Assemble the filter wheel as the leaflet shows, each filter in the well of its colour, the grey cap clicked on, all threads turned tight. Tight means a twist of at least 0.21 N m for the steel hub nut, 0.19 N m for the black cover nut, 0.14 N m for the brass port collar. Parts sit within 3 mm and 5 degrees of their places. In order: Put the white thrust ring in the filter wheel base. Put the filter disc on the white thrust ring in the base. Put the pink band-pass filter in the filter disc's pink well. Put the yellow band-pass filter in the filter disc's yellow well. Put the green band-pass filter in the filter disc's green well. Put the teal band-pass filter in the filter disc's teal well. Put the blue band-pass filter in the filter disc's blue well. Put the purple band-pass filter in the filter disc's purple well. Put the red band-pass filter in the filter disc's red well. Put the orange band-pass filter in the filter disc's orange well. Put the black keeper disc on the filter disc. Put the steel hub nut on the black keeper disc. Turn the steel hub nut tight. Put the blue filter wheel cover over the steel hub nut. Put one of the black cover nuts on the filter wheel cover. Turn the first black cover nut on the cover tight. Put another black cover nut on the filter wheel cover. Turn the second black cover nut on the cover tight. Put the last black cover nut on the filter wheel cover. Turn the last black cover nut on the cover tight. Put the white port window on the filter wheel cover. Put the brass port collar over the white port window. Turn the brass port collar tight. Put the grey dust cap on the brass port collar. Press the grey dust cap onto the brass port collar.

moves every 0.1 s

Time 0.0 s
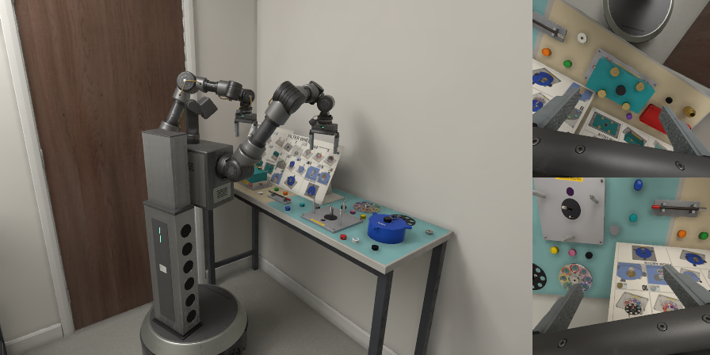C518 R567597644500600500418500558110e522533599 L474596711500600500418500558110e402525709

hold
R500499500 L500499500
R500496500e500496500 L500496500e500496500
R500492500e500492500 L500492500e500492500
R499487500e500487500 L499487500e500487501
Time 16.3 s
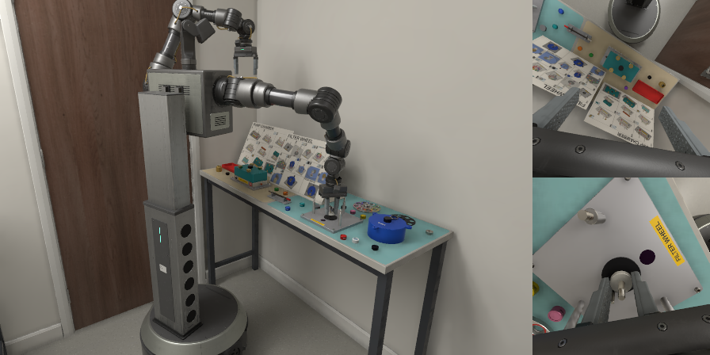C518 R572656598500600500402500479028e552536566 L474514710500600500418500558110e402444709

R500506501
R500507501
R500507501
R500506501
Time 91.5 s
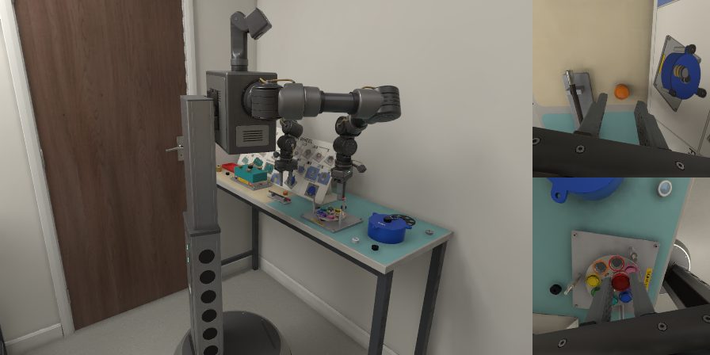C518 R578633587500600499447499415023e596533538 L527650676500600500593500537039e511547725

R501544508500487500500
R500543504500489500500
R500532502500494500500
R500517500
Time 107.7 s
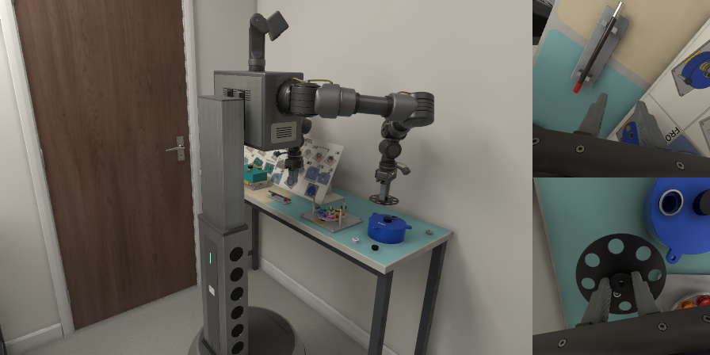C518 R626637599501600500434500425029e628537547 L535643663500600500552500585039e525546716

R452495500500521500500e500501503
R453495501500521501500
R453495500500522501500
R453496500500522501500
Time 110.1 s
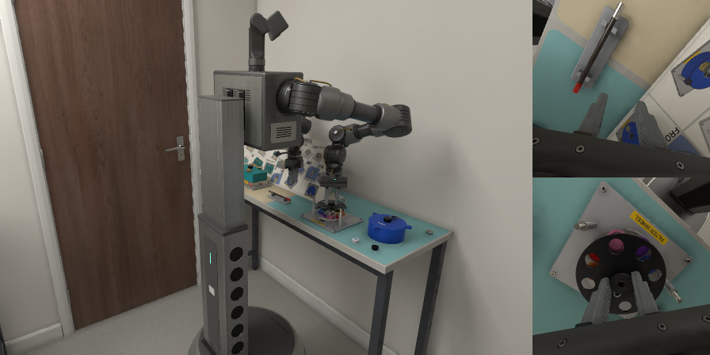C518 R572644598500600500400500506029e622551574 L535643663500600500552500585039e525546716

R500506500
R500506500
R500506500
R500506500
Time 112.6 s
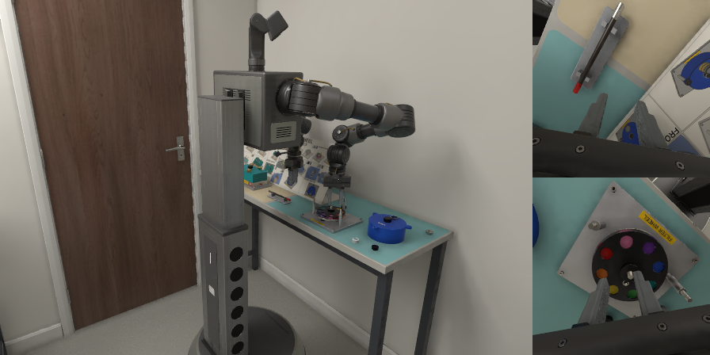C518 R577642597500600500400500506034e624549568 L535643663500600500552500585039e525546716

R551492481
R556498479
R557500478e503484444
R557499479500500500500
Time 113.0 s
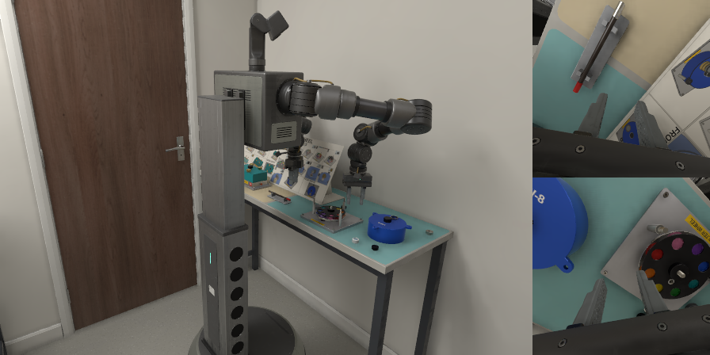C518 R597640589500600500400500506042e627542545 L535643663500600500552500585039e525546716

R557499480
R557500480
R557500479
R557500479
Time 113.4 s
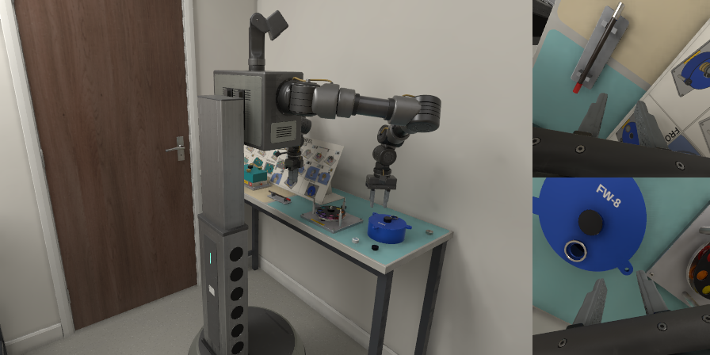C518 R620640582500600500400500506042e626538531 L535643663500600500552500585039e525546716

R557500480
R557499480e499492492
R557499480
R557499480
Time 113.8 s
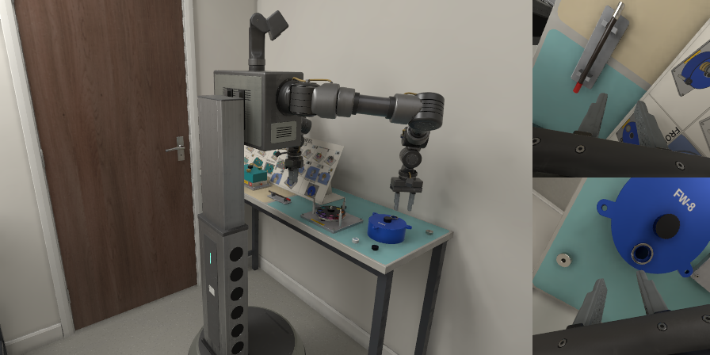C518 R642640574500600500400500506042e626536526 L535643663500600500552500585039e525546716

R556502480
R549509483
R541517486
R525523491
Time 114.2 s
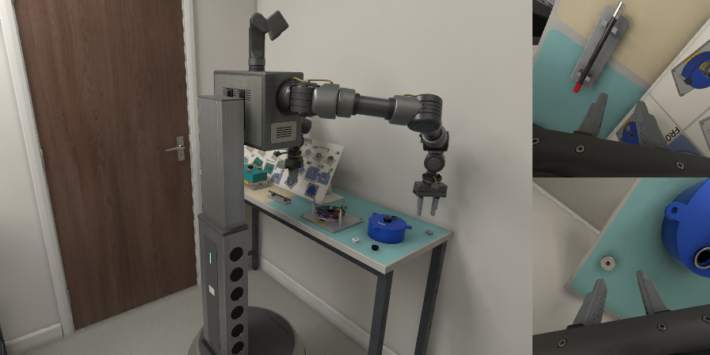C518 R661643567499600500400499506042e626539531 L535643663500600500552500585039e525546716

R512523496
R502516499
R500507500
hold
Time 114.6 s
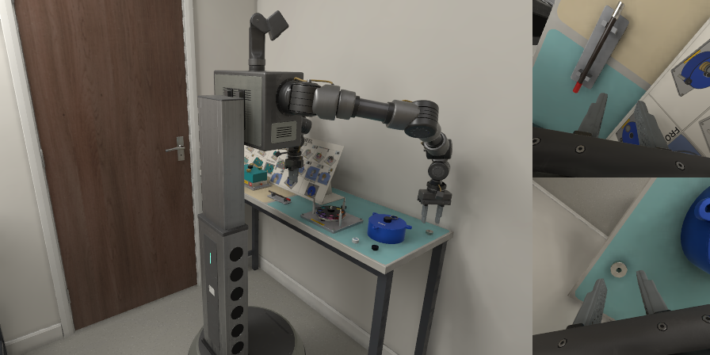C518 R665650566500600500400500506042e626543534 L535643663500600500552500585039e525546716

R499500500500500500500
hold
R500504500
R502511500
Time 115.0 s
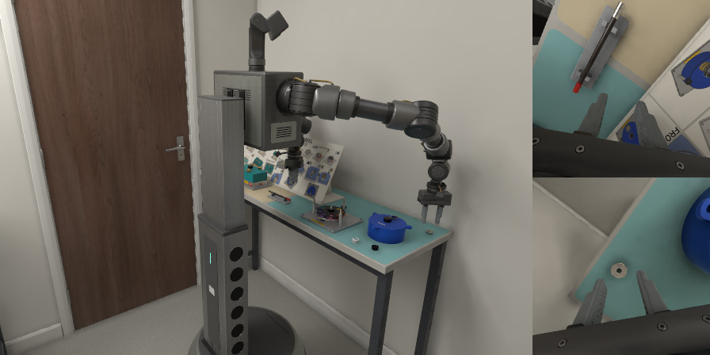C518 R665651566500600500400500506042e626544534 L535643663500600500552500585039e525546716

R502518499
R502522500
R501522500
R501520500
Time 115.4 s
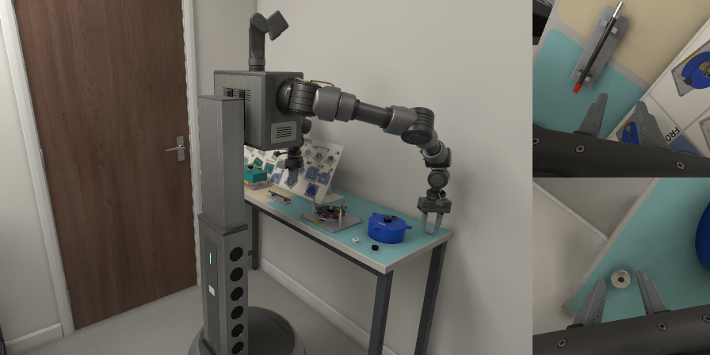C518 R665659566500600500400500506042e626550538 L535643663500600500552500585039e525546716

R500514500
hold
hold
hold
R500499500500500500478
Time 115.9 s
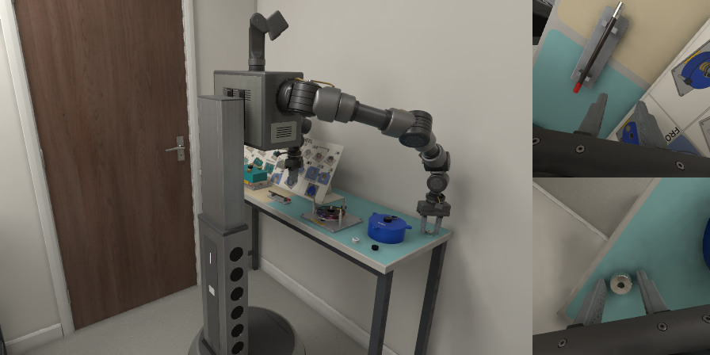C518 R665661566500600500400500506042e625552540 L535643663500600500552500585039e525546716

hold
R500500500
hold
hold
hold
R500500500500500500490
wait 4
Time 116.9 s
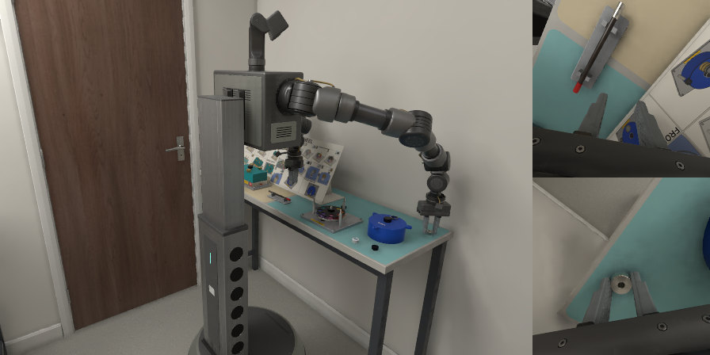C518 R666661566500600500400500506027e625552540 L535643663500600500552500585039e525546716

R500491500
R500480500500498500500e503482492
R500465500500495500500e504471487
R499458500500492500500e504467486
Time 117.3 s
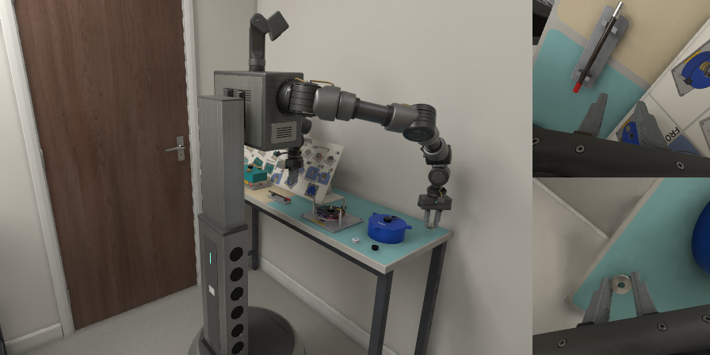C518 R666653566500600500400500501027e626547537 L535643663500600500552500585039e525546716

R499460500500492500500
R499471500500494501500
R500485499500497501500
hold
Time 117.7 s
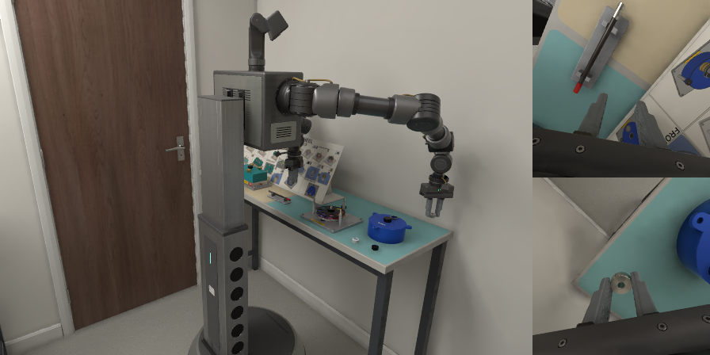C518 R666642566500600500400500494027e627538533 L535643663500600500552500585039e525546716

R500500500
hold
hold
hold
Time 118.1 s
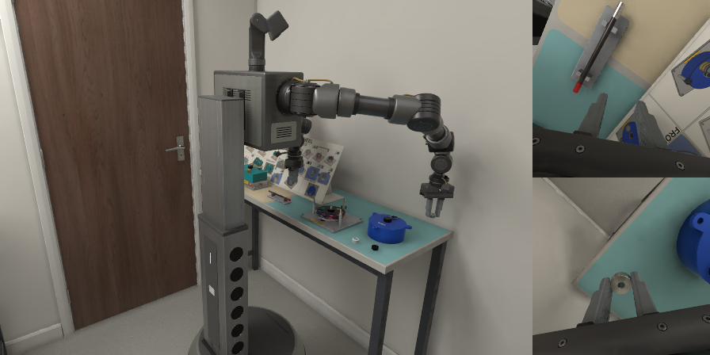C518 R666643566499600500400499494027e627538533 L535643663500600500552500585039e525546716

B499500499
B495500490
B488500474
R499499498 B480501454
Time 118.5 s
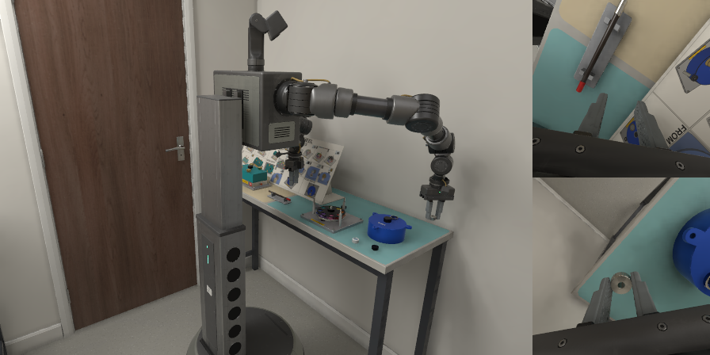C518 R662643558499600499400499498027e624538528 L536643660499600499555501583039e526546714

R498498495 L498498496 B473502438
R497498494 L499498495 B469502430
R498499496 B469502431
B473502438
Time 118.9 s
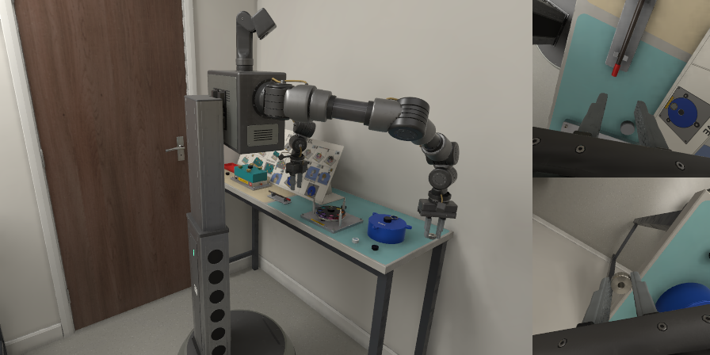C518 R642643516500600501401500517027e600538497 L537643640500600500570500572039e537546697

B480502452
B488501471
R502500504 L501501503
R503501505 L501501503
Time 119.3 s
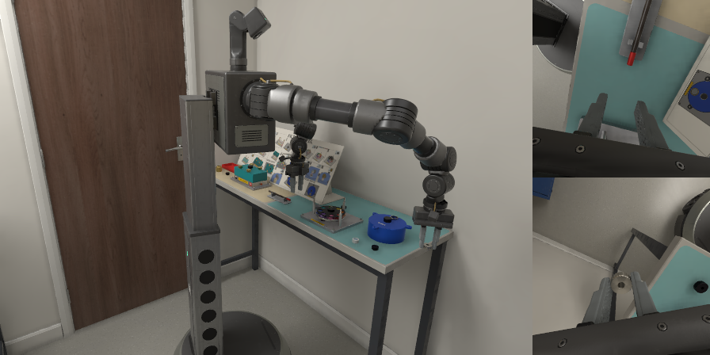C518 R633643503500600501403500524027e586538483 L537643634500600500575500566039e543546688

hold
hold
hold
R498499498
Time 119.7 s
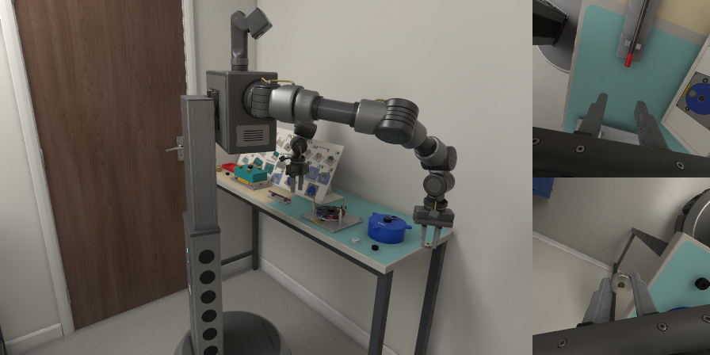C518 R634643504500600500403500524027e587538484 L537643635500600500575500567039e542546688

hold
hold
hold
hold
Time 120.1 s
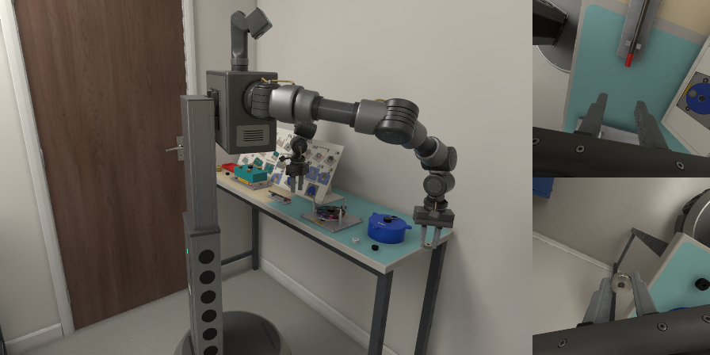C518 R634643504499600500403499524027e587538484 L537643635500600500575500567039e542546688

hold
R494498507500496500500
R489498517500492499500
R482497529500487499500
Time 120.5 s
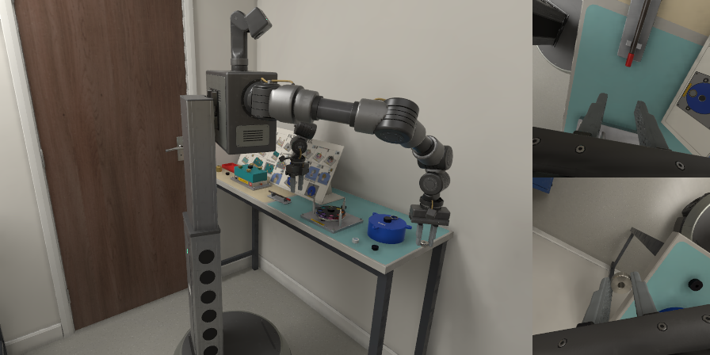C518 R631643508500600500401500517027e587537483 L537643634500600500575500567039e542546688

R476495537500483500500
R473494543500481501500
R472494545500480501500
R472495545500479500500e508494516
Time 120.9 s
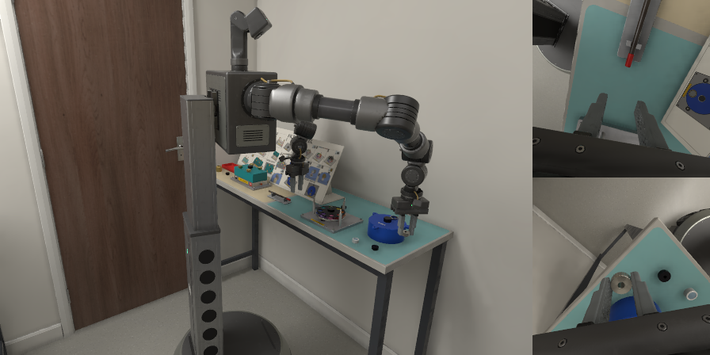C518 R621640524500600500400500491027e588536486 L537643635500600500575500567039e542546688

R471495544500479500500e508492518
R472495543500480500500
R472495544500480501500
R471495544500479501500
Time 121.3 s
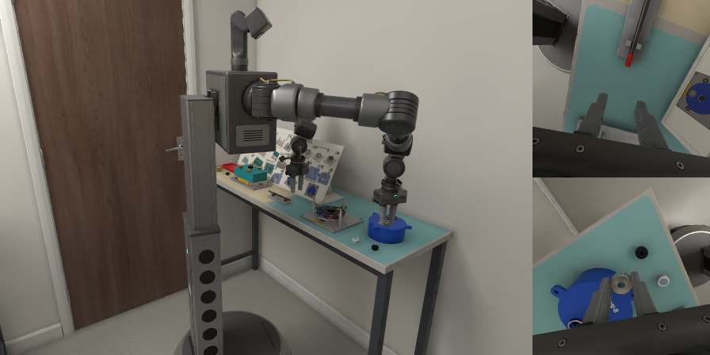C518 R609639541500600500407500464027e591534494 L537643635500600500575500567039e542546688

R471495544500479500500
R472495544501480500500e509497532
R472495544501480500500e509497537
R472495544500480501500e508497540
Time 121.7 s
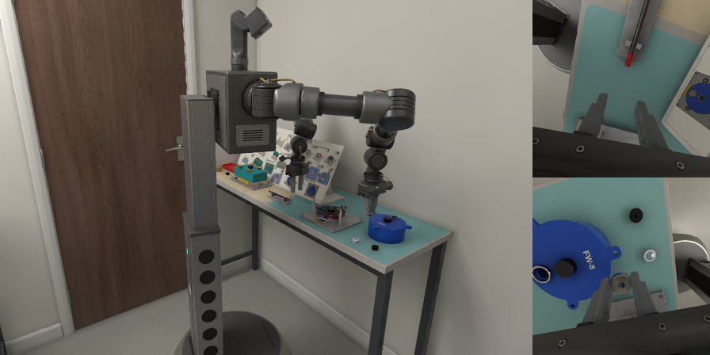C518 R598637558500600500420500440027e595533506 L537643635500600500575500567039e542546688

R472495544500479500500e507497543
R472494545500479500500e505498545
R472494544500480500500e503499545
R472494544500480501500e500499545
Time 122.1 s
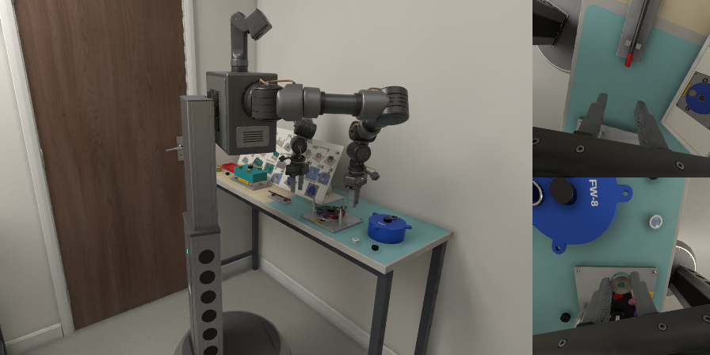C518 R587635575500600500439500421027e597532523 L537643635500600500575500567039e542546688

R471496543500480501500e499499547
R472496544501480500500e496498548
R472500542500480500500
R477505538500481500500
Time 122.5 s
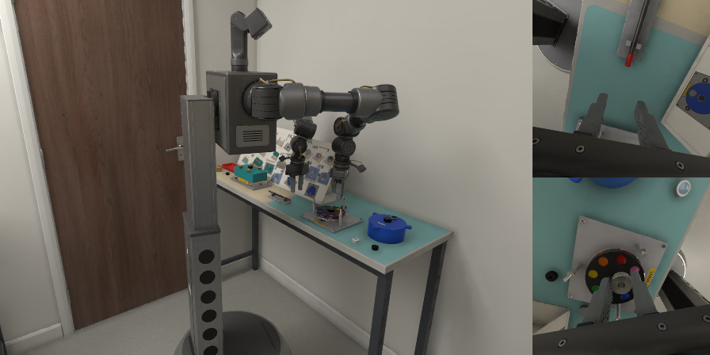C518 R576634592500600500463500407027e595531541 L537643635500600500575500567039e542546688

R480517530500483500500
R489523518501488500500
R495523507501493500500
R499515501
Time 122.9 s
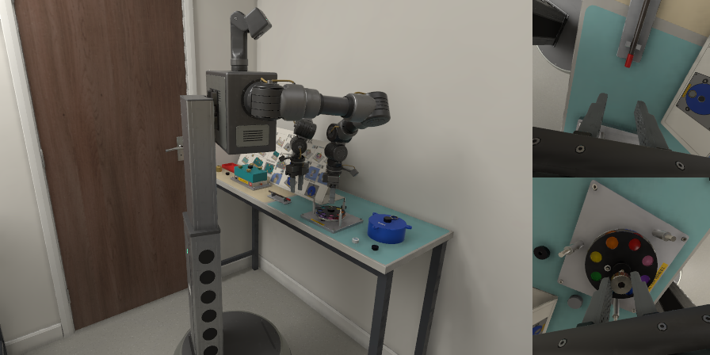C518 R572642598500600500477500403027e592538551 L537643635500600500575500567039e542546688

hold
hold
hold
hold
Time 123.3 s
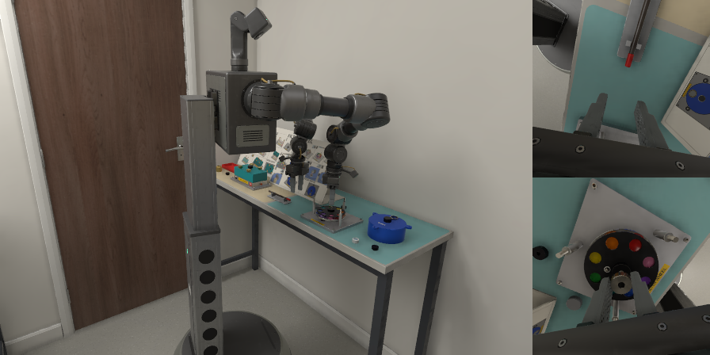C518 R572643598500600500477500403027e592539552 L537643635500600500575500567039e542546688

R500501500
R500503500499500500500
R499504500
R499505500
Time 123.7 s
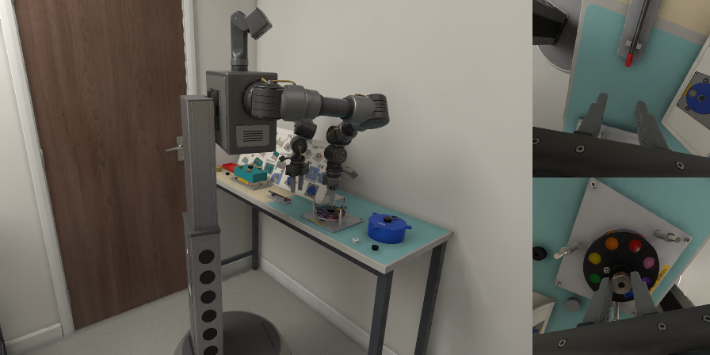C518 R572644598500600499477499403027e592540552 L537643635500600500575500567039e542546688

R500505500
R500505500
R500504500
R500505499
